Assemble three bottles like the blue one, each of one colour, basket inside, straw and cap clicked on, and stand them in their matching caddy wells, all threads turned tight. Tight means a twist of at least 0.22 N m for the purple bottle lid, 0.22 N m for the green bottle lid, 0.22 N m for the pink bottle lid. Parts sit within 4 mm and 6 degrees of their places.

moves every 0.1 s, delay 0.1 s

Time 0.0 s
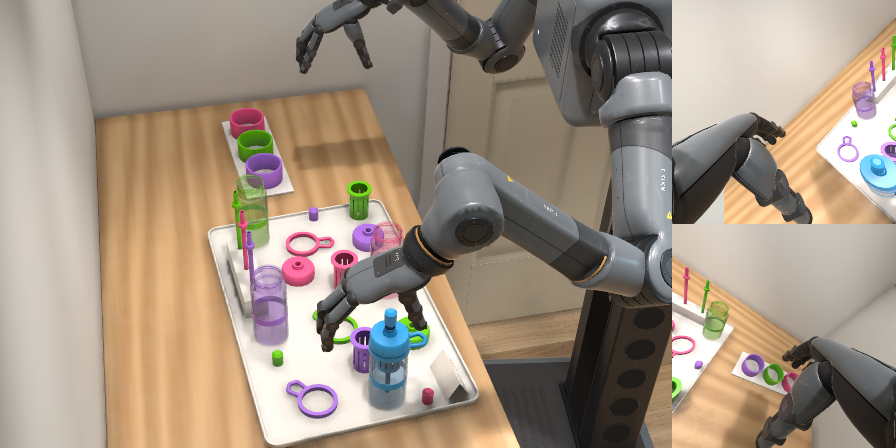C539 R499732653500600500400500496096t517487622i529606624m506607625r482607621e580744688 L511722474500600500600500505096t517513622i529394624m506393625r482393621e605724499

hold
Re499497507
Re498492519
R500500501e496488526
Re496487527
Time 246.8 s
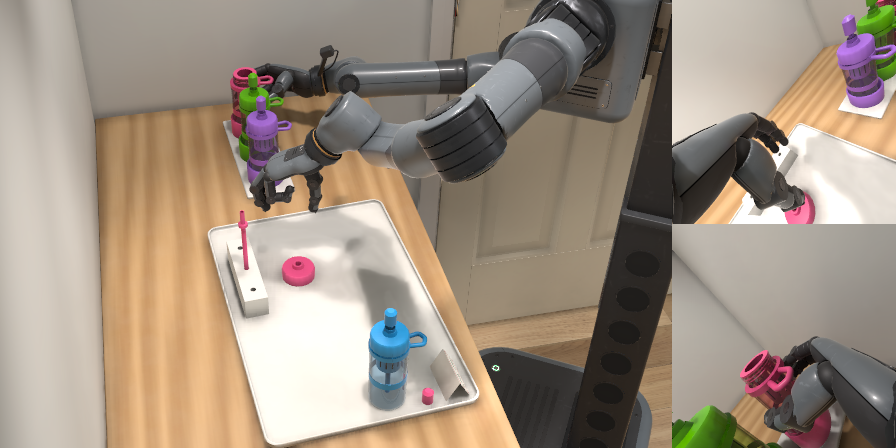C539 R455772686422525443441500581054t517510624i527581625m506580625r487540567e590743672 L479763581498600500599502488064t517494624i527412625m506413625r487459567e539674506

Ri500495500m500500499 L507535472500493500500
Rt500511499m500494498r500500499 L504528484500496500500
Rt501523497i499492498m500489497r500500497 L502518493500498500500
Rt502532494i499488497m500485496 L501508498
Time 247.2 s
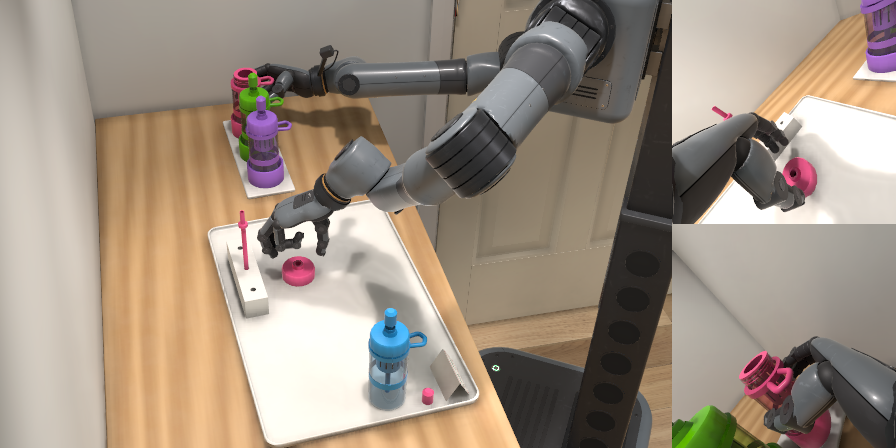C539 R455772686422525443441500581052t517510624i526578625m506579624r487540566e590743672 L482777571498600499600502497064t517494624i527412625m506413625r487459567e542678504

Ri499487498r500500497
Rt502531494i499485498m500484496r500500497
Rr500500497
Rt502530494r500500497
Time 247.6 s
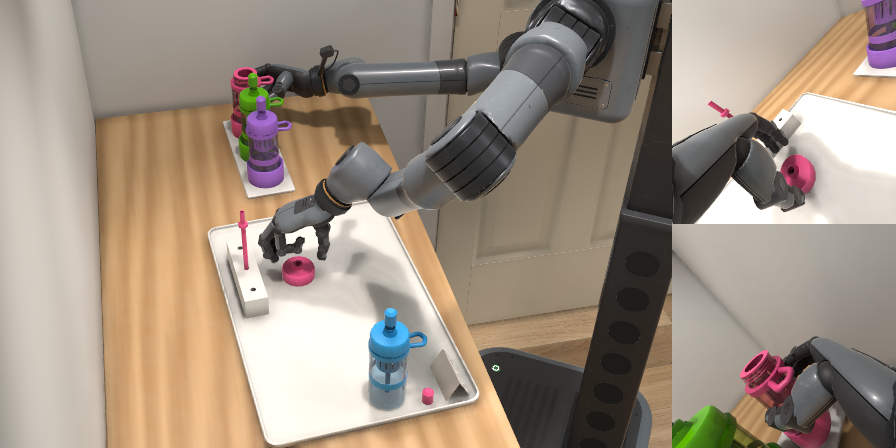C539 R455772686422525443441500581050t517512623i526578625m506578624r487540562e590743672 L482778571498600499600502497064t517494624i527412625m506413625r487459567e542680504

hold
Rr500500497 L500499501
hold
hold
Rr500501499
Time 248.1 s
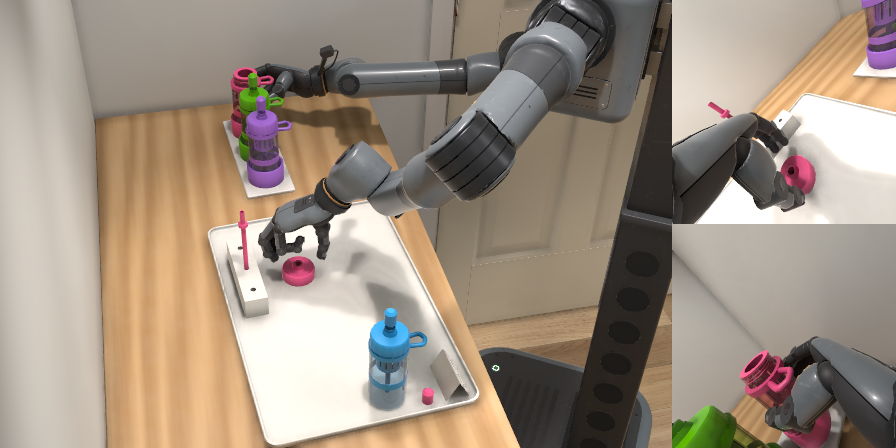C539 R455772686422525443441500581050t517512623i526578625m506578624r487540559e590743672 L482778571498600499600502497064t517494624i527412625m506413625r487459567e542680504

hold
L500501500
Rr500501499 L499509499500500499500
L499517498
L499520499
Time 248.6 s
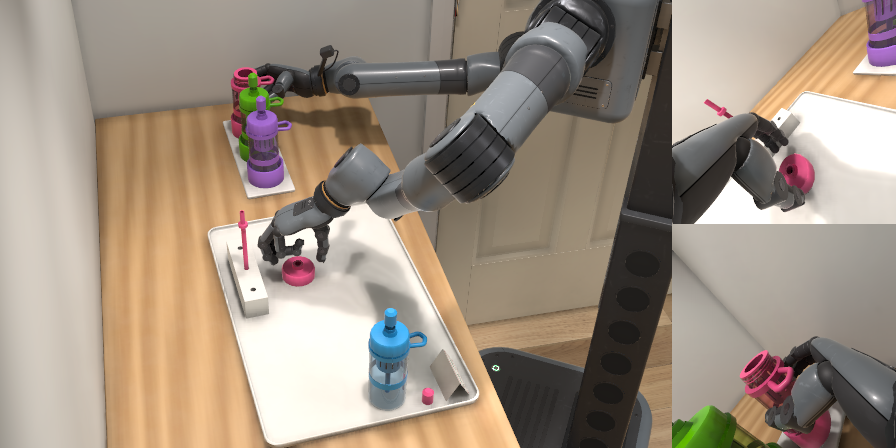C539 R455772686422525443441500581050t517512623i526578625m506578624r487542557e590743672 L482781571499600499600501497064t517494624i527412625m506413625r487459567e542681505

L500518500
L500511500
L500503500
hold
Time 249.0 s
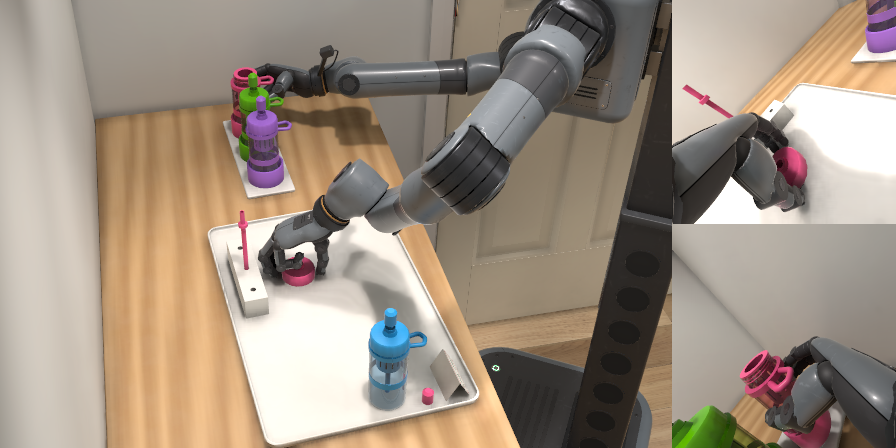C539 R455772686422525443441500581050t517512623i526578625m506578624r487542557e590743672 L481787571499600499600501497064t517494624i527412625m506413625r487459567e541686506

Lt500498500i500503500m500503500
Lt500496500i500505500m500505500
Lt500496500m500505500
Lt500496500i500505500m500505500
Lt500496500i500505500m500505500
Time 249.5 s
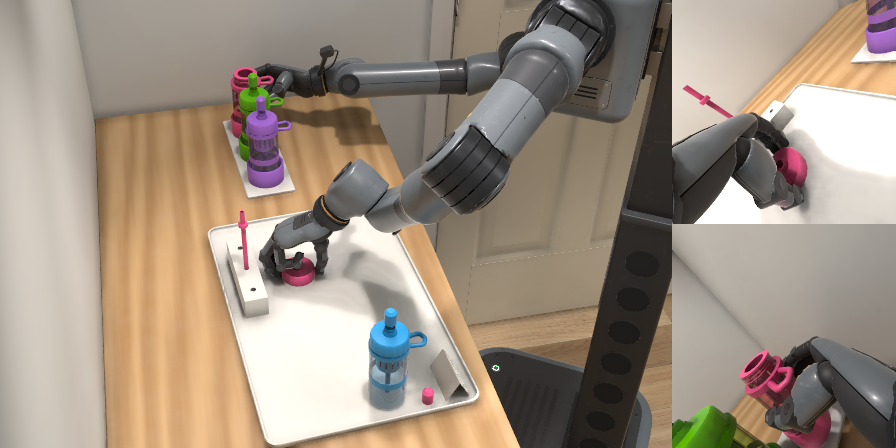C539 R455772686422525443441500581050t517512623i526578625m506578624r487542557e590743672 L481787571499600499600501497058t517491624i527416625m506417625r487459567e541686506

Li500505500m500505500
Lt500501500i500505500m500500499
Li500505500
Lt500497500i500501500m500502500
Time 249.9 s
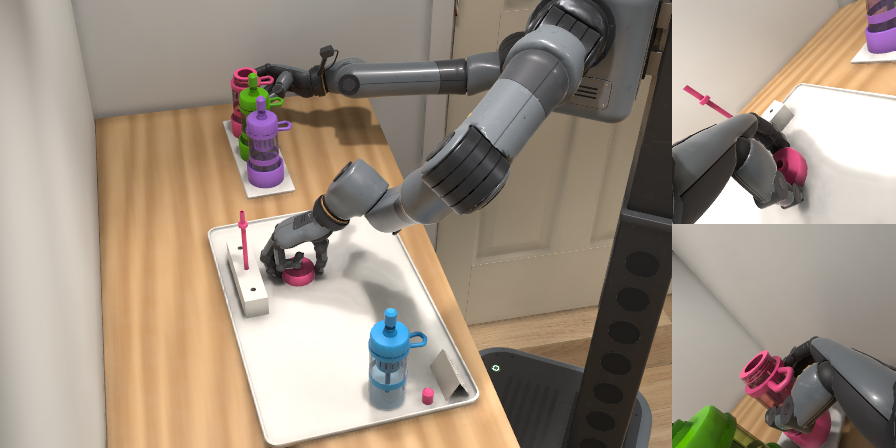C539 R455772686422525443441500581050t517512623i526578625m506578624r487542557e590743672 L481787571499600499600501497054t517491624i526422625m506420625r487459567e541686506

Lt501489499i500502499m500506499r500500498
Lt501482498i500505499m500509499r500500497
Rt503530494r500501500 Lt501483498i500507499
Lt501483498i499508499m500510498r500500497
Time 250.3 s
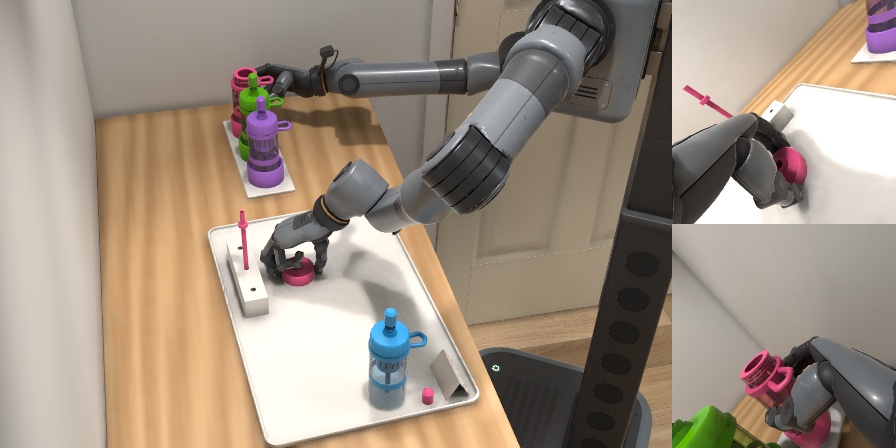C539 R455772686422525443441500581050t517512623i526578625m506578624r487542557e590743672 L481787571499600499600501497051t517488624i526422624m506420625r487459564e541686506

Li499509499r500500497
hold
Lr500500497
hold
L500499500
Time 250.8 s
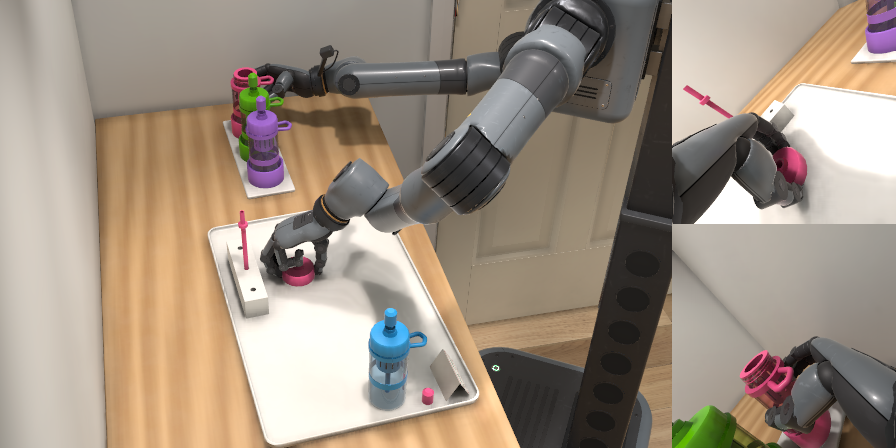C539 R455772686422525443441500581050t517512623i526578625m506578624r486543557e590743672 L481787571499600499600501497050t517488624i526423624m506421625r487459560e541686506

L500490501r500499497
L499480503
L497468511500499500500e496482501
L495460521500498500500e493484503
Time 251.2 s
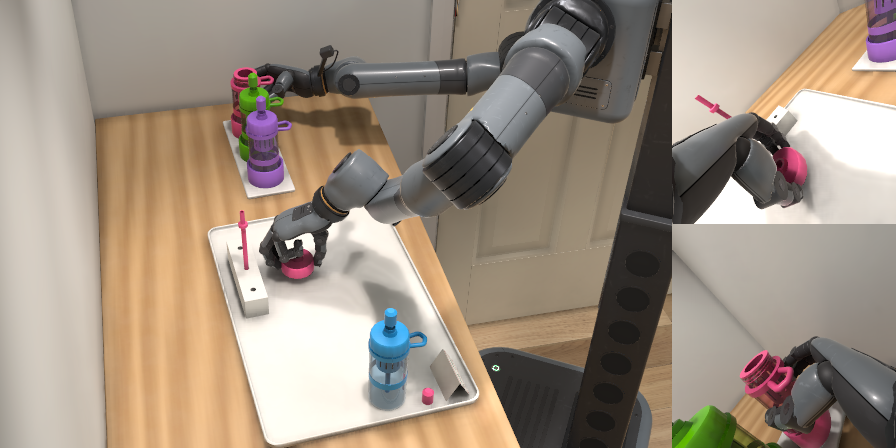C539 R455772686422525443441500581050t517512623i526578625m506578624r486543557e590743672 L481781572499600499600501497050t517488624i526423624m506421625r487458557e542683505

L492457531500497500500r500499499e488490507
L490458538500496499500e482499512
Re500499503 L488460543500496500500e478508517
L488463546500496500500
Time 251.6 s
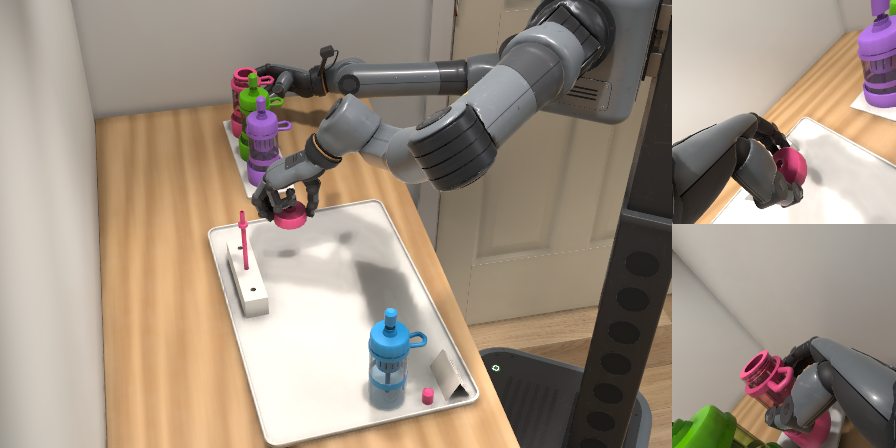C539 R455772686422525443441500581050t517512623i526578625m506578624r486543557e590744672 L477763586500600500600500502050t517488624i526423624m506421625r486458556e537679508

L487465548500496500500
L487467549500496500500
L486469551500495500500
L486471552500495500500e468511546
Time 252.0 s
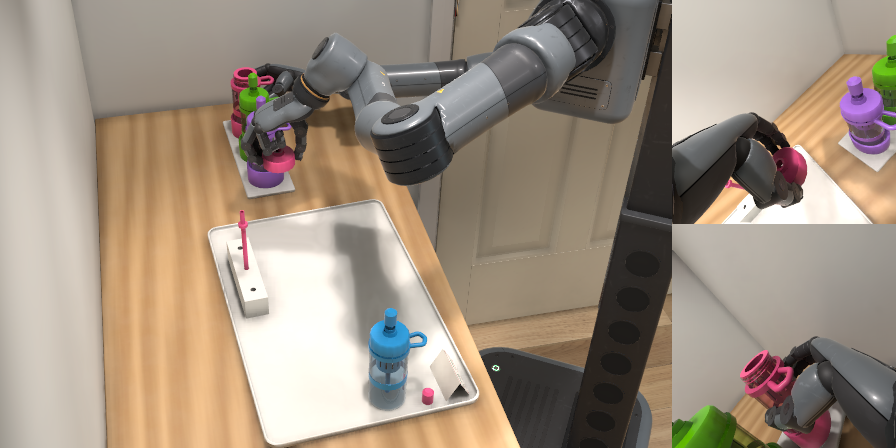C539 R455772686422525443441500581050t517512623i526578625m506578624r486543557e590743673 L472748606500600500600500508050t517488624i526423624m506421625r486457556e525685519

L486473553500496500500e470506550
L486475553500496501500e474504553
L486477554500495501500e478503556
L485479555500495500500e482499560
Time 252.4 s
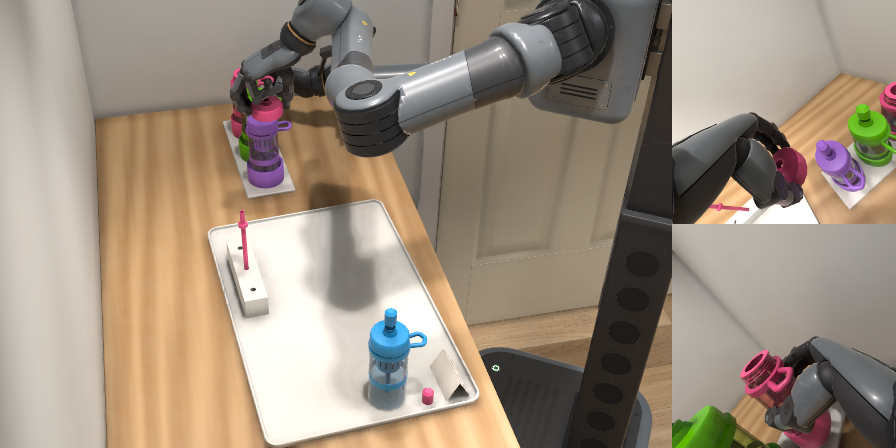C539 R455772686422525443441500581050t517512623i526578625m506578624r486543557e590743673 L466736629500600500599500516050t517488624i526423624m506421625r486457556e512689541

L485483555500495500500e487497561
L485486556500495501500e493495562
L485491557501495501500e498493564
L485497557501495501500
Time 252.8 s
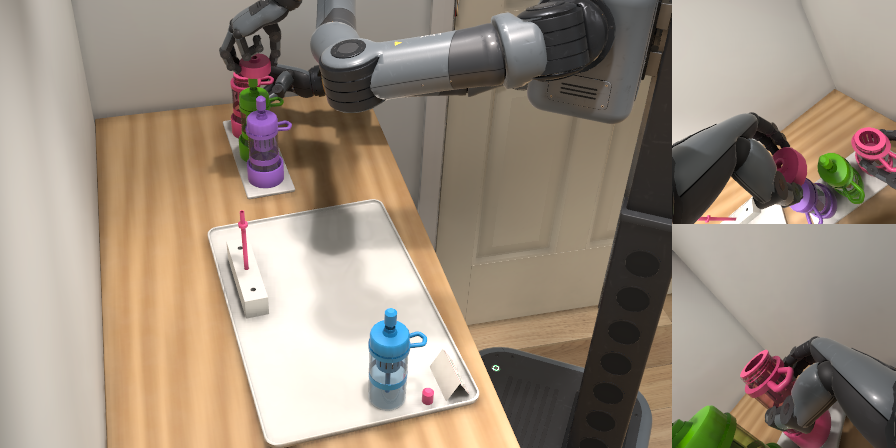C539 R455772686422525443441500581050t517512623i526578625m506578624r486543557e590743673 L459729653500600500597500523050t517488624i526423624m506421625r486457556e506688567

L485507556501495501500
L486518553500495501500
L488531542500496501500
L491539529501497501500
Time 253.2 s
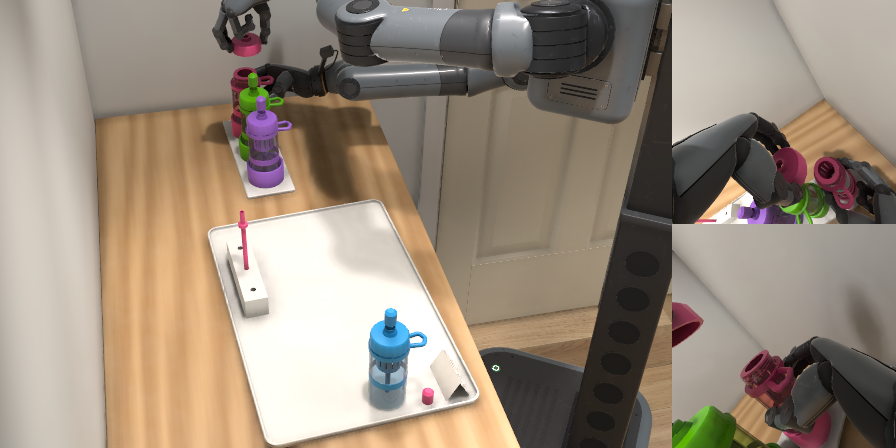C539 R455772686422525443441500581050t517512623i526578625m506578624r486543557e590743673 L453734677501600499595500531050t517488624i526423624m506421625r486457556e512686597

L494536515
L497528505
L498516499
L499506499
